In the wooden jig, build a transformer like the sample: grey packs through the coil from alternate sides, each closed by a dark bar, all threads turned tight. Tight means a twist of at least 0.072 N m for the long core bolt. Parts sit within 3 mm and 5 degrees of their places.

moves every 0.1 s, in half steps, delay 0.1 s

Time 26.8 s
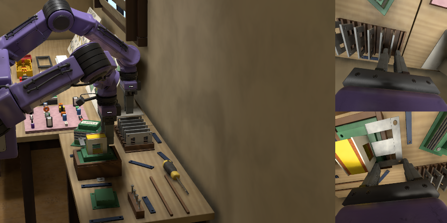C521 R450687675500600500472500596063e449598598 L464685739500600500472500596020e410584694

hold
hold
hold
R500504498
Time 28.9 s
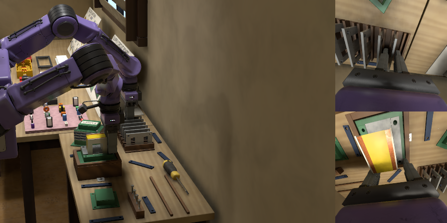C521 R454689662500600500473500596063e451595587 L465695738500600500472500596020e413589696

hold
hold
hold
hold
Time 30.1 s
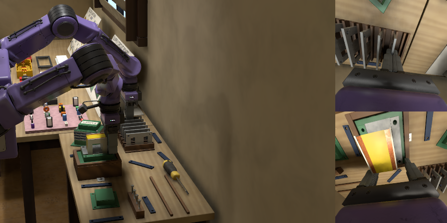C521 R455688662500600500473500596072e451595587 L465695739500600500472500596005e413589696

R510406499500502500500e486464475 L500438500
R507386489500502500460e479454466 L496428496496500500500
R505384464500504500460e477450446 L490422481476500494500
R503406438500504500469e478456426 L479422464453500488500
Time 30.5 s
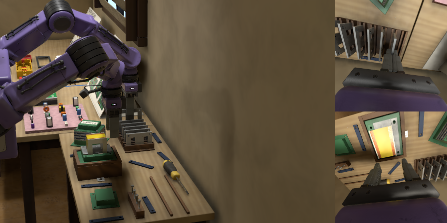C521 R456670660501600501474500597032e448588581 L465684738501600496472504596005e409583696

R506462412498506502500e489478413 L465432441433500482500
R505522400498506502500e500502412 L452444424423500479500
R505574398498506502500e509522420 L443456411420500477500
R502600408e514534435 L440464406420502477500
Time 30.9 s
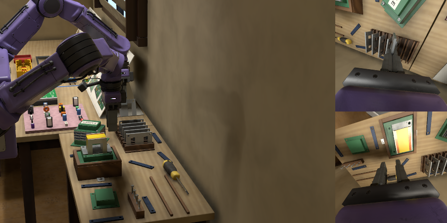C521 R458670644500600500477500597027e447586565 L457673726513589456475546585005e395573712

R501612422500506500500e518542453 L438472406420502477500
R499614438500506500500e521546470 L436478408420502477500
R500602458e521542490 L433482410420500477500
R498582478e518534504 L433484414420500479500
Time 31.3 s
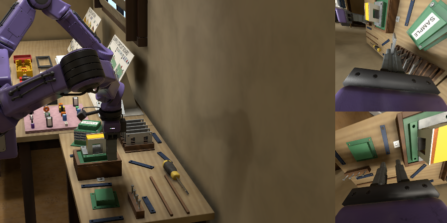C521 R458689632500600500480500598027e451594559 L446669710523557421484582554005e382576731

R499550492e511522509 L433488416421500479500
Re505510506 L434492422423500479500
L445496437435500482500
L458498452451500486500
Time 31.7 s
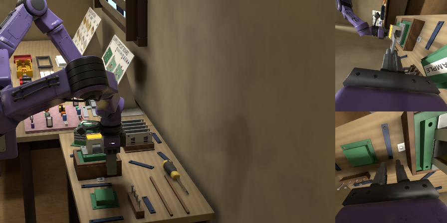C521 R458696631500600500480500598027e452596560 L435668696528514405496599513005e375590748

L474498472471500491500
hold
hold
hold
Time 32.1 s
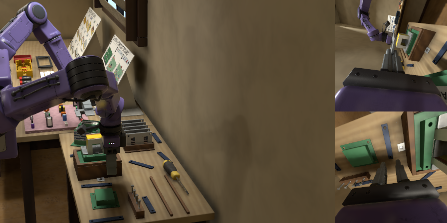C521 R458696631500600500480500598027e452596560 L432668692528500404500600500005e374596752

L500500500
R500504500
R500520498500502500500
R502538498
R502550498
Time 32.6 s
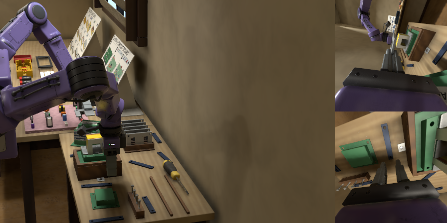C521 R458699631500600500481500598027e453598561 L432668692528500404500600500005e374596752

R500550500e515530513
R500540500
R498526500
R500514498
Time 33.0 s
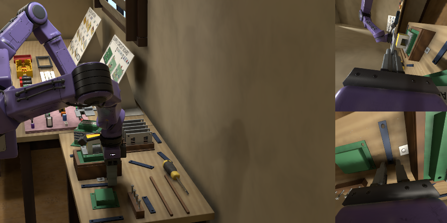C521 R458706631500600500481500598027e455601563 L432668692528500404500600500005e374596752

hold
R500500500
hold
R500500500500500500473
R500500500
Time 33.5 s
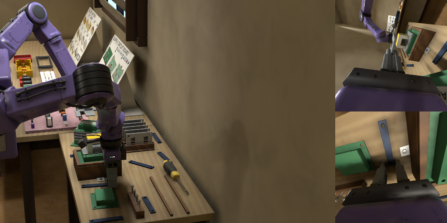C521 R458707631500600500481500598027e455602563 L432668692528500404500600500005e374596752

hold
hold
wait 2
R500480502
R500458504500498500500
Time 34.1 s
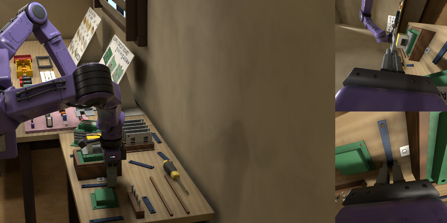C521 R458706631500600500481500598015e455602563 L432668692528500404500600500005e374596752

R503430516500496500500e485466493
R507416531500492500500e486468501
R512410551500492500500e488470519
R514416565498490500500e493474538
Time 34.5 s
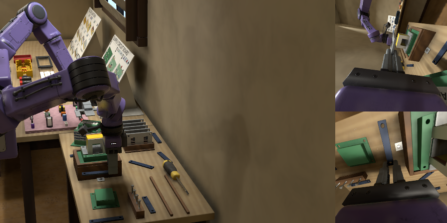C521 R459693636500600501478500597015e453596563 L432668692528500404500600500005e374596752

R515436580498490500500
R513458583500490500500
R506490569
R500514544
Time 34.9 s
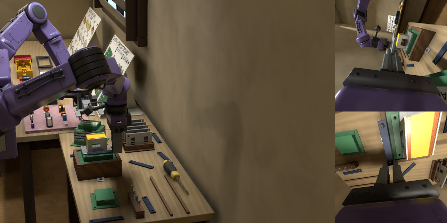C521 R461684649500600499472501596015e452594574 L432668692528500404500600500005e374596752

R496520522
R497514508
hold
hold
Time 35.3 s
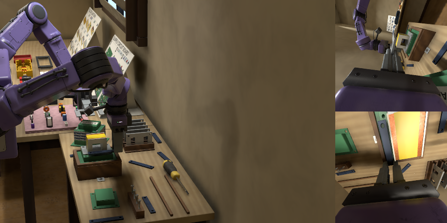C521 R461687652500600500472500596015e453595577 L432668692528500404500600500005e374596752

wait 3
R500506502
R497510506
R497512506
hold
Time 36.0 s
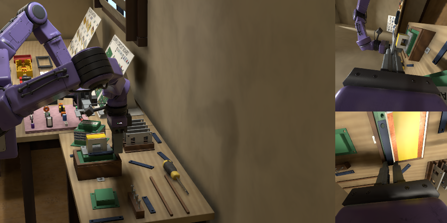C521 R461688653500600500472500596015e453596578 L432668692528500404500600500005e374596752

hold
R500500500500500500511
Re504508496
hold
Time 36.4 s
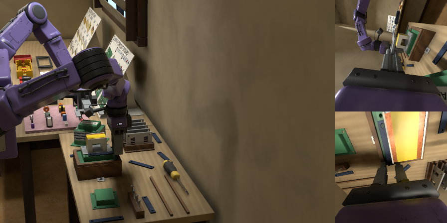C521 R461689653500600500472500596026e453596578 L432668692528500404500600500005e374596752

hold
hold
hold
R513500511500500500540
R526502524500500500540
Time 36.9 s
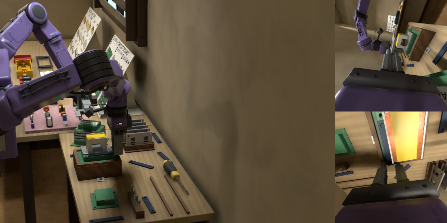C521 R461689654500600500472500596030e454597578 L432668692528500404500600500005e374596752

R520506542500500500537
R502508552
R483504539
R477500516
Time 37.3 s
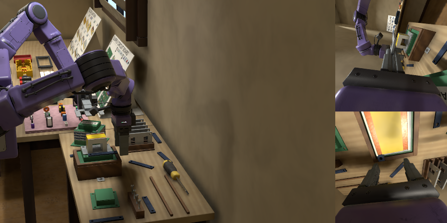C521 R463690661500600500472500596067e453599586 L433668692528500404500600500005e374596752

R476500498
R479500492e501498494
R482500494
R488500497
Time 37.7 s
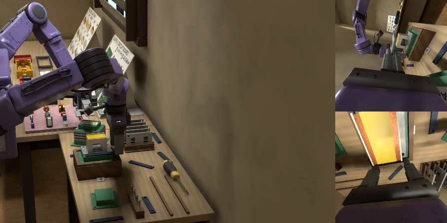C521 R459690661500600500472500596067e453598585 L432668692528500404500600500005e374596752

R492500499
hold
hold
R504472500
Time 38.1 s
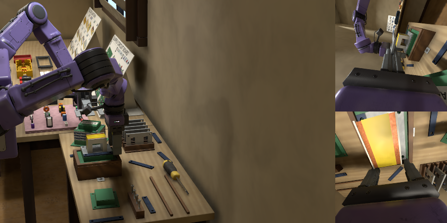C521 R458690661500600500472500596067e453598585 L432668692528500404500600500005e374596752

R508442503500500500509
R507406513e483464492
R498388526e478460502
R486384547e472460524
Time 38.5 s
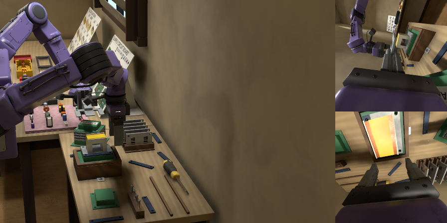C521 R459676663500600500472500596076e450592584 L432668692528500404500600500005e374596752

R474392568e468464549
R462410589e464476573
R453430604e460488591
R446456614e457504603
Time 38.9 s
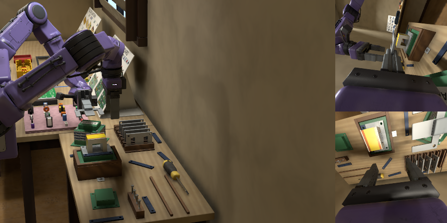C521 R453659677500600500472500596076e444587595 L432668692528500404500600500005e374596752

R446480612e457516605
R457512585
R474534550
R490534521
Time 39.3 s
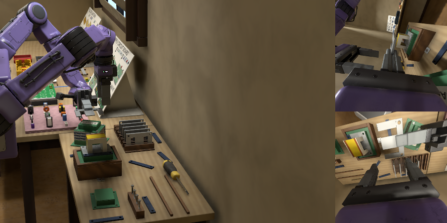C521 R445659693500600499472501596076e438591610 L432668693528500404500600500005e374596752

R499520506502500500500
R500506500
hold
hold
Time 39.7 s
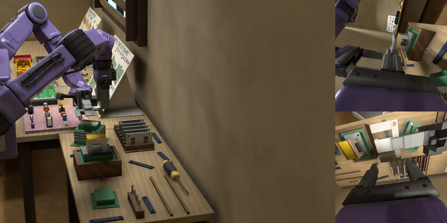C521 R445662693500600500472500596076e438592611 L432668692528500404500600500005e374596752

hold
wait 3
R500518500
R500536500
R498540500
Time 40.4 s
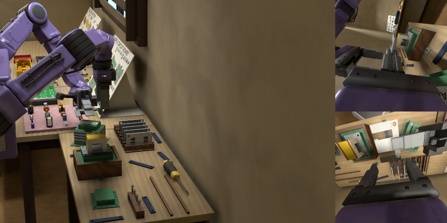C521 R445663693500600500472500596076e438593611 L432668692528500404500600500005e374596752

R500530500
hold
hold
hold
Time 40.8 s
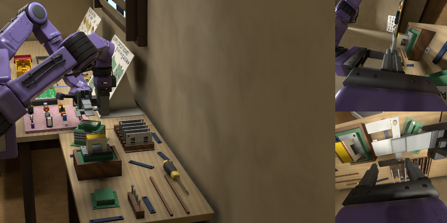C521 R445668693500600500472500596076e439594612 L432668692528500404500600500005e374596752

R498500500500500500460
R500500500500500500460
R498500500502500500460
R500500500502500500490
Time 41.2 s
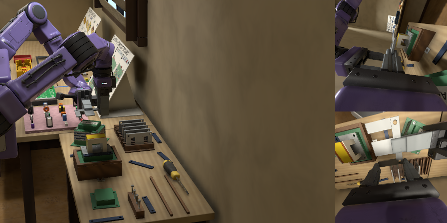C521 R445668693500600500472500596063e439594612 L432668692528500404500600500005e374596752

R500500498500500500490 L500498500498500500519
R500500500500500500490
L500500500
R498498500 L500500500500500500500
